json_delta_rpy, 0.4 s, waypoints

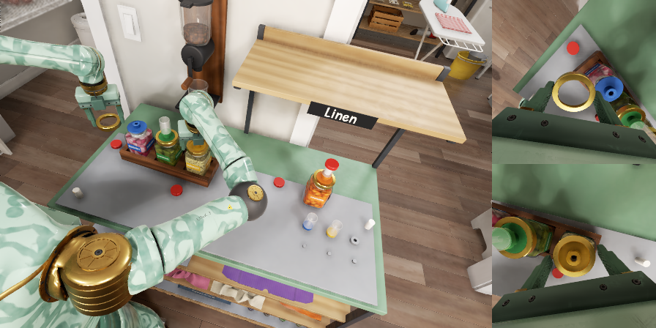R 580 -204 153, 23 12 -97, 45 -89 0, 85. L 546 93 190, 1 -1 -100, 54 -84 1, 73. Base. Camera -4 -460 802, 65 9 -75, 26 -96 11

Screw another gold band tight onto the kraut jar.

{"right": {"position": {"x": -0.2, "y": -0.1, "z": 0.0}, "rotation": {"roll": 0.0, "pitch": 0.1, "yaw": -4.4}, "grip": 0.63}, "left": {"grip": 0.58}}
